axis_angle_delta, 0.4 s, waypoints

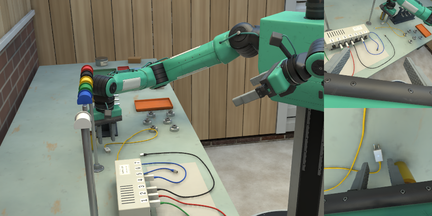R 553 -539 49, -4 -7 -100, 90 -43 0, 37. L 569 31 349, 5 -85 -52, -98 -14 14, 110. Camera 1476 521 700, -71 -61 -36, -64 77 -3

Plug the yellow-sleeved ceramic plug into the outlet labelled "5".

right position: 0.2 0.1 -1.0; rotation: 0.15 0.01 0.99 0.5; gripper: 3.2
left position: 0.0 0.0 0.0; rotation: -0.79 -0.61 -0.06 0.1
